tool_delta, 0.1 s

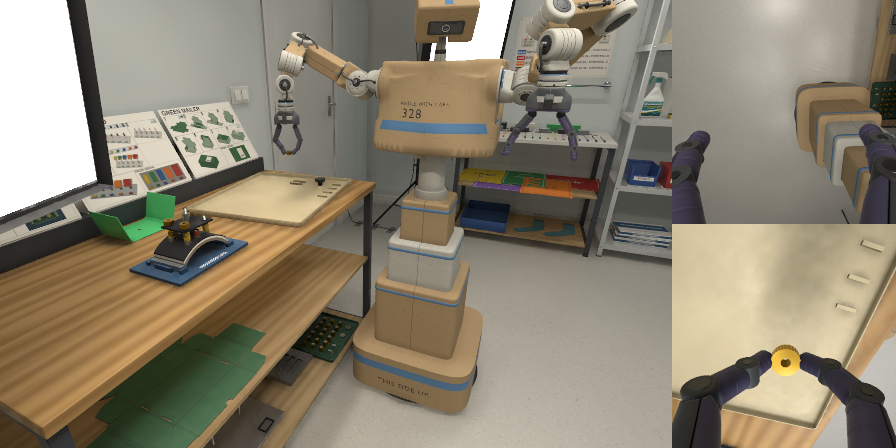R -183 292 1447, -1 100 1, 99 1 -11, 20, tips 0 -17 146, 0 19 146. L 488 201 927, 0 100 0, -90 0 43, 126, tips 0 75 146, 0 -74 147. Base. Camera 485, -1 38 93, 100 2 0

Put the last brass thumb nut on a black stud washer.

R458520499499499500485t500512496i500481493 L500500500500500500500
